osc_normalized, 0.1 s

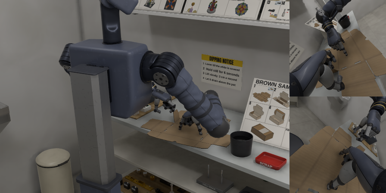R 474 -128 13, 1 0 -100, 6 100 0, 72, tips 15 -13 122, 15 105 124, 6 44 74, -10 40 66, -21 39 60. L 500 25 68, 3 -14 -99, -16 98 -14, 31, tips 16 -15 107, 16 -79 107, 6 -44 75, -10 -40 66, -22 -39 60. Base. Camera -1136 -871 878, 79 49 -36, 51 -86 -4

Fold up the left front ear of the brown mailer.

[0.000, 0.000, 0.000, 0.000, 0.000, 0.000, -0.20, 0.000, 0.000, 0.000, 0.000, 0.000, 0.000, 0.000, 0.000, 0.000, 0.000, 0.000, 0.000, 0.000, 0.000, 0.000, -0.153, 0.031, -0.057, -0.044, -0.004, 0.003, 0.36, 0.000, 0.000, 0.000, 0.000, 0.000, 0.000, 0.000, 0.000, 0.000, 0.000, 0.000, 0.000, 0.000, 0.000, 0.000, 0.000, 0.000, 0.000]
